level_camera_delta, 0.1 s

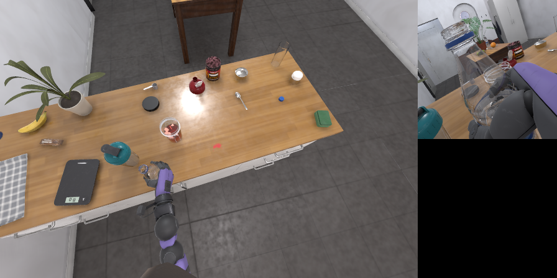R -239 616 112, -75 41 52, 51 -15 85, 27, tips 21 22 120, 20 67 121, 6 62 124, -12 69 119, -28 72 108. Base. Head 26 69. Camera 781, 0 93 36, 100 0 0

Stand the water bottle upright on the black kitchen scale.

R454497465498485504485t500540483i501485497m500482492r500496499l501497500 E499500
